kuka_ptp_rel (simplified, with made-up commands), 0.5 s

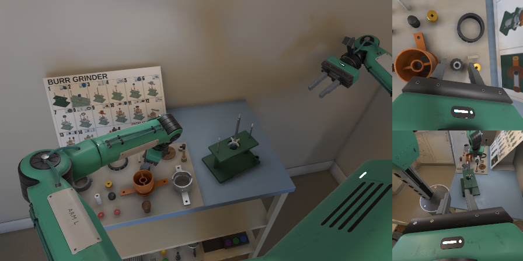R joints 93 47 -84 52 -31 107 -92, 665 -346 303, -31 82 -48, 93 36 1, 36. L joints 90 31 -106 88 71 -93 -43, 660 247 47, 11 44 -89, 98 -22 1, 54. Torso joints 582. Base. Camera 26 197 841, 69 -15 -71, -18 -98 3

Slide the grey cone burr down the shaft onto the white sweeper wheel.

R: PTP_REL {A1 0.00, A2 0.03, A3 0.00, A4 0.05, A5 0.00, A6 -0.02, A7 0.01}
L: PTP_REL {A1 -1.65, A2 -0.40, A3 -0.40, A4 -0.98, A5 -1.19, A6 1.30, A7 0.26}
